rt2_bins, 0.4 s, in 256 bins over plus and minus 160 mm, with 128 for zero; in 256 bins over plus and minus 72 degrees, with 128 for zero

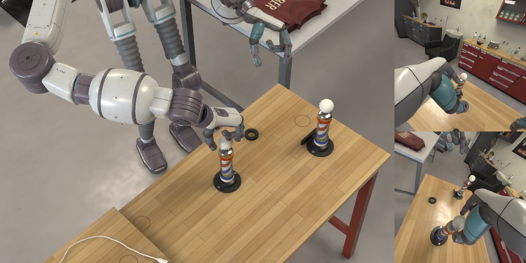R 740 -112 211, 2 0 -100, 16 99 0, 36, tips 21 19 153, 21 97 155, 9 54 93. L 620 136 313, 62 -35 -71, -50 -87 0, 39, tips 21 -17 153, 21 -99 155, 9 -54 92. Base. Camera 1676 -664 1565, -57 28 -77, 51 86 -6

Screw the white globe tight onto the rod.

0 127 128 127 129 128 203 189 128 132 128 128 124 128 128 128 128 128 128 128 128 128 128 170 128 128 128 128 128 128 128 128 128 128 128 128
